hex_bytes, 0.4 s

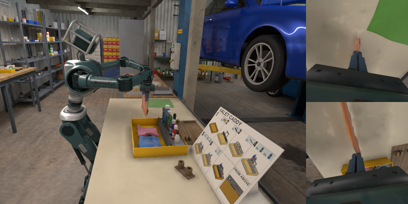R -31 429 1345, 0 100 0, 99 1 16, 2. L -66 430 1543, -2 100 -1, 98 2 17, 2. Base. Camera 588, 1 31 95, 100 -4 0

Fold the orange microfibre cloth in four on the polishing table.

806A117D3800800800FFF802A167D6800800800FFF800800800
